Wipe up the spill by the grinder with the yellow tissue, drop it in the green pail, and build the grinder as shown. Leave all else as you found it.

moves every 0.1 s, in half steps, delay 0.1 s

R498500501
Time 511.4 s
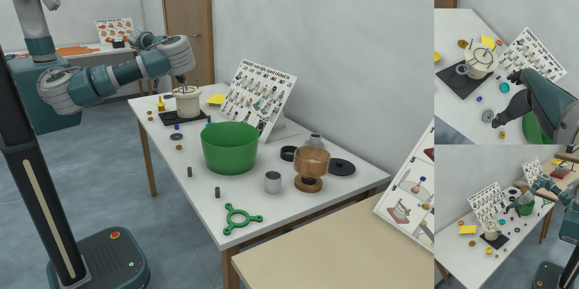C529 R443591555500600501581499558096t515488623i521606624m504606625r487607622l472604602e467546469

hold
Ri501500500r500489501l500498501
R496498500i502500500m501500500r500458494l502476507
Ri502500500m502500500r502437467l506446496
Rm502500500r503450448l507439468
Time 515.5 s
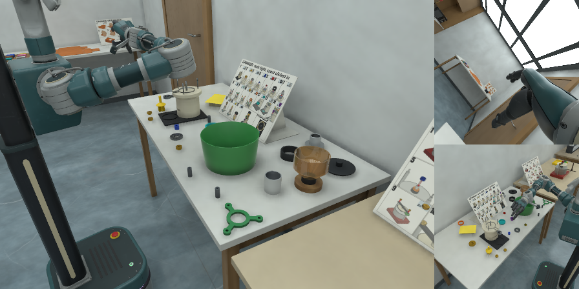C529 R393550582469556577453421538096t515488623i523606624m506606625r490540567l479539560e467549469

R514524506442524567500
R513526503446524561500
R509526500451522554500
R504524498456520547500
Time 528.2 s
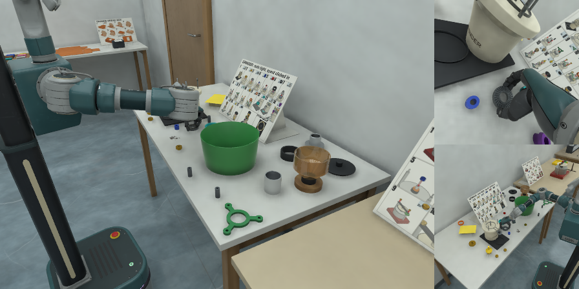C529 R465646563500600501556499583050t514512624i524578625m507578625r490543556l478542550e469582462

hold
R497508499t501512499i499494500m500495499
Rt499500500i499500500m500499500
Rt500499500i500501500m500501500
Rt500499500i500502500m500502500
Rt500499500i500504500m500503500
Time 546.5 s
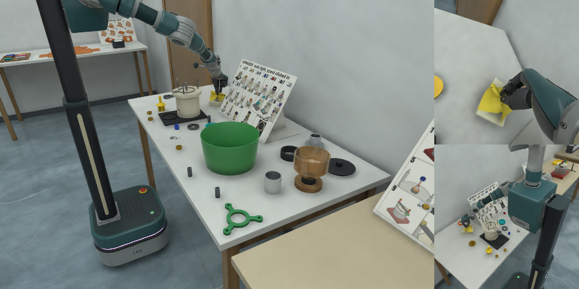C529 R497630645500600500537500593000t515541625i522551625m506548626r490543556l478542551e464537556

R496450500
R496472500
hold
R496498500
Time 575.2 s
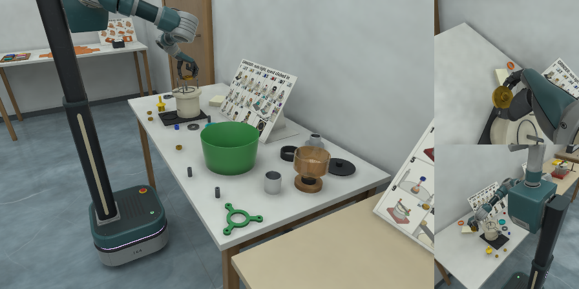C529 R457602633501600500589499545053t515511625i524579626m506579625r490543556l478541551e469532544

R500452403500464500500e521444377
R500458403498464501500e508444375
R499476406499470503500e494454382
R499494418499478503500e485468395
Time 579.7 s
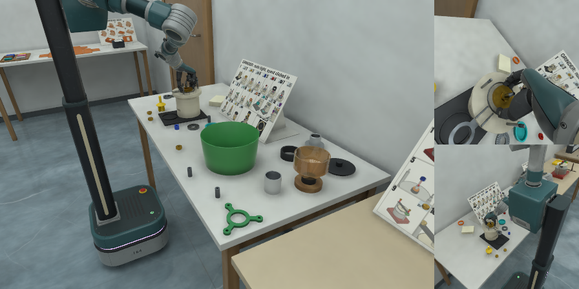C529 R458611602501600501570499572055t514512624i524581626m506583625r490541560l478540554e467529512

R498506501t502483499i500516498m500514500r500500504l500500503
Rt502481499i500517499m500515501r500500502l500500502
Rt502479498i500518498m500515501r500500502
R500506500498500501500t503478498i500519498m500515501
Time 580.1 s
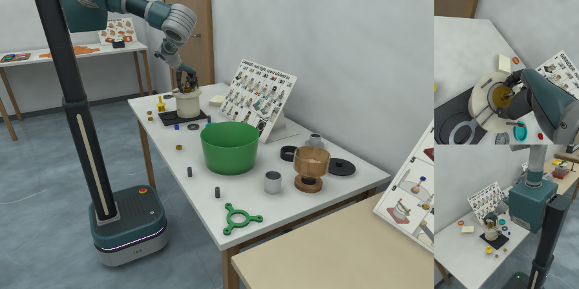C529 R457611602501600501569499572056t514512625i523583625m506585624r490541565l478540558e467529512

Rt503476497i500520498m500516501r500500501l501500501
Rt503475497i501521498m500516501
Rt503475496i501522497m500503500
Rt501493500i501504500m500496500
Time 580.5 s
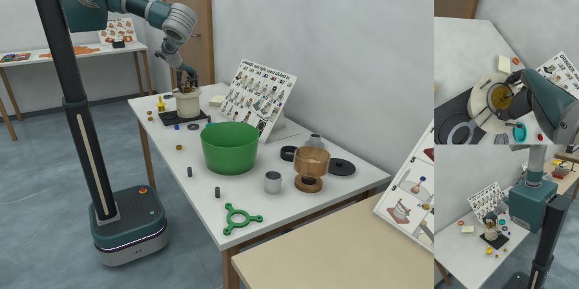C529 R458610602501600501569499572067t514508625i523582625m506600625r490541566l479539559e467528512

Rt501506500i500502500m500490500r500500498l500500498
R495510498t501516499i500497500m500488499r500500497
Rt501517498i500491499m500490499l501500497
Rt502512499i500490500m500494500r500500497
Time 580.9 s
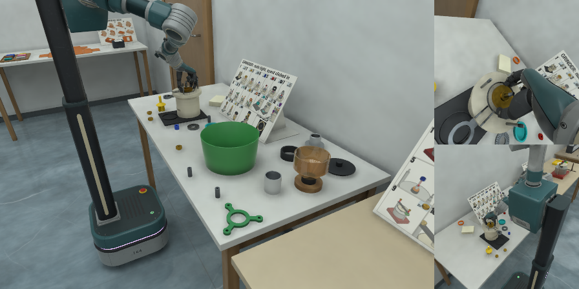C529 R458611602500600500569500572058t514512625i523581625m506589625r490541563l479539557e467529512

Rt501502500i500494500m500500501r500500497l501501498
Rt501495500i500498500m500504501l500500498
R496492500m500504500r500501499l500501499
R496472500r500500501l500500501
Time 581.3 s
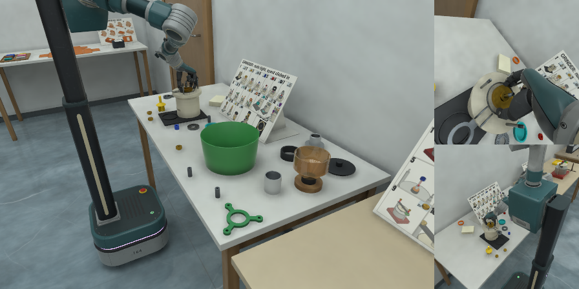C529 R458611602500600500569499572060t514510624i524580625m506591626r490541561l479540555e467529512

R496446493500502500500t500499500i500499500m500499500r500500501l500500501
R500422482500504500500t499502500i500503500m500498500e505452470
R507434456500506500500t500496500i500511500m500504500r500500502l500500502e495450446
R513472424500508500500t500494500i500511500l501499503e474464417
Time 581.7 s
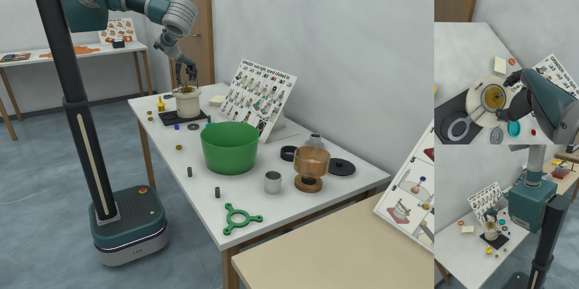C529 R459598597500600500571499570064t514508625i524583625m506592625r490541562l478540556e467520506

R516512402500508500500i500508500m500503500r500500502e456480401
R516538400500508500500m500498500r500500502l500500502e450490411
R515558410500508500500m500496500r500500502l500500501e455498429
R513572419498508501500l500500501
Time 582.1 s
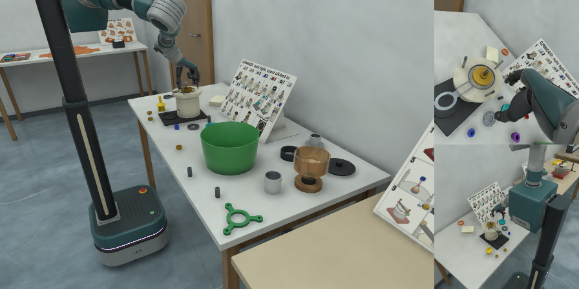C529 R463604577500600501575499566074t514503625i524591625m506593625r490541565l479539559e458518488

R510586432498508501500
R509594446500508500500r500500501
R505598462499508498500
R502598477499508498500e498546519
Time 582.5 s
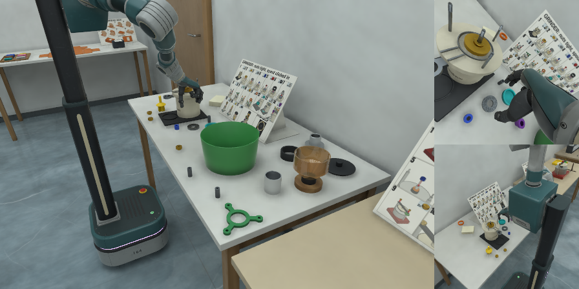C529 R465624565500600500579500561074t514502625i524591625m506592625r490541566l479539559e453525484

R499586489
R498564496
R497538499502502499500
R498516501
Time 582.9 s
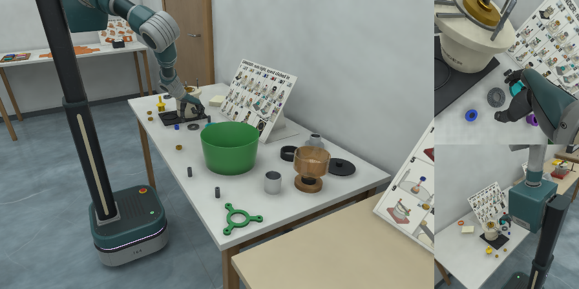C529 R465638564500600500581500559074t514502625i524591625m506592625r490541566l479539559e453533489

hold
hold
R498498501
R499506503
R504520507497500499500
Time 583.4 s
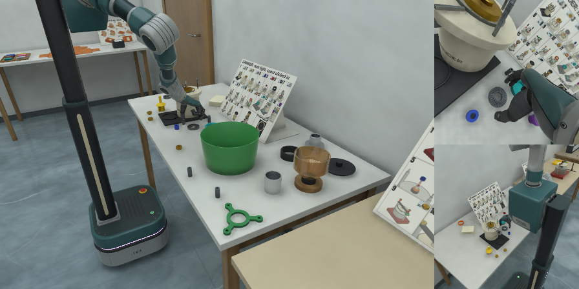C529 R465639564500600501581500559074t514502625i524591625m506592625r490541566l479539559e453534489

R505530509t501501500
R503534505t501506500i500497500m500497500r500500499
R498530501t500501500i500498500m500498500r500499500
R497522499t500503500i500498500m500498500e501512511
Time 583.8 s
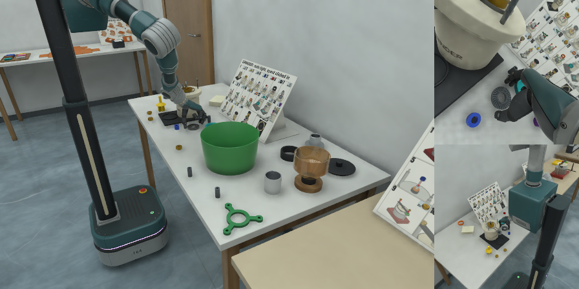C529 R466646565500600499581500559069t515506625i524589625m506590625r490540566l479539559e453538493

R496512502t500511500i500494500m500494499r500500498l500500498
R496508500t500503500i500498500m500498500r500501500l501500500
Rt500498500i500499500r500500501l500500501
Rt500497500m500502501
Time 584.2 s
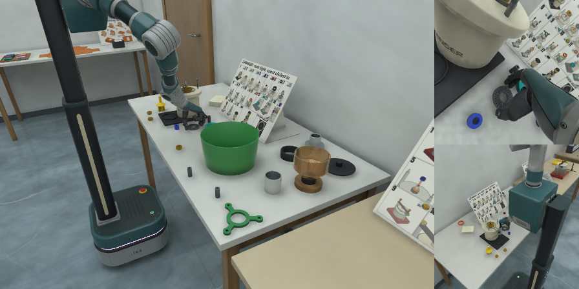C529 R467647565501600500581499559064t515508625i523588625m506586625r490540566l479539560e453538493

Rt500496500
Rt500503500i501494501m500495501
Ri501494500
Rm500495500
Rt500499500m500495500
Ri500495500
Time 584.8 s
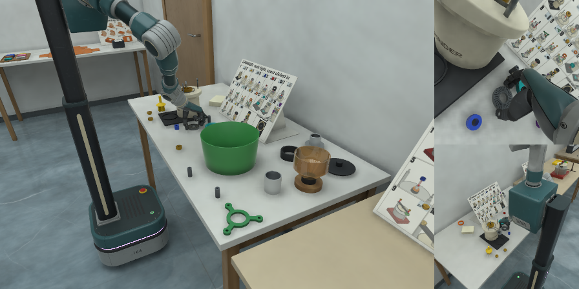C529 R467647565501600500581499559060t514509625i524583625m506584625r490540566l478539560e453539493

Rm500495500
Ri500494500m500495500
Rm500495500
Rm500495500
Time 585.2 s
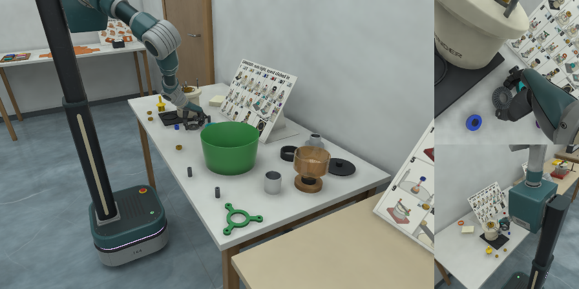C529 R467647565501600500581499559057t514508625i524582625m506577625r490540566l478539560e453539494

Rm500495500
Rm500501500
Ri499495500m500501500
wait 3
Ri500495500
hold
Rt501501500i500499500
Rt501509500i499496500m500496499r500501498l500500499
Rt501518498i499491499m500492498r500500497l501500497
Rt502523497i499488499m500489497r500500497
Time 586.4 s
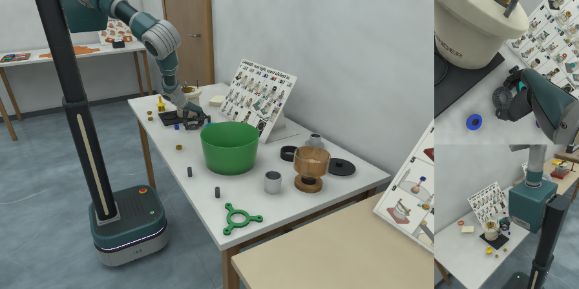C529 R467647565501600501581499559055t514509625i524582625m506577625r490540565l478539559e453539493

Ri499488499r500500497l501501497
Rt501522497i499488499m500486497r500500497l501500497
Rm500485497r500500497l500500498
Rr500500497l500500498
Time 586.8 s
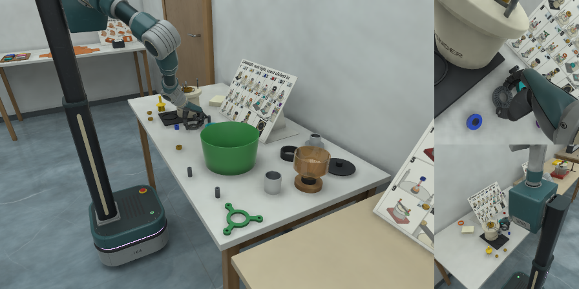C529 R467647565501600501581499559051t515512624i524578625m506577625r490540561l479539555e453539493

hold
Rr500501497l500501498
hold
hold
Rt500522497r499501498l500501498
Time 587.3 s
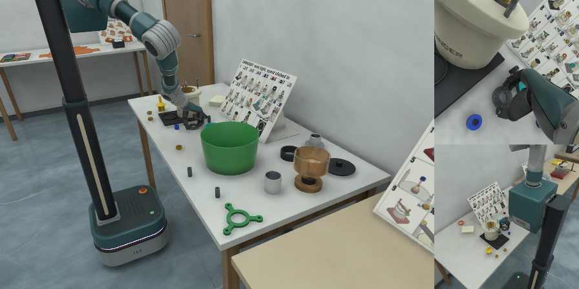C529 R467647565501600501581499559051t515511624i524578625m506577625r490541557l478541552e453539493

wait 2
R494486496r500502499
R494462496
R498428501
R496406502e506440468
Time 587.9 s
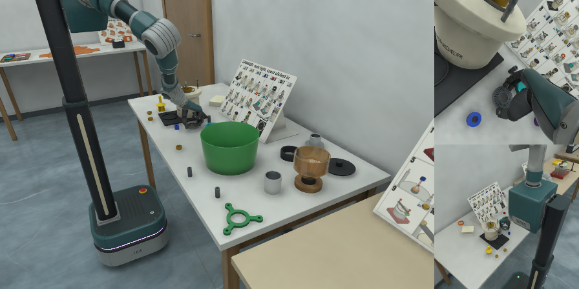C529 R466642565500600500581500559050t515511624i524577625m506576626r490543556l478541551e453534490

R497392504e502434465
R496388506e497436463
R496388511e494440467
R494390519
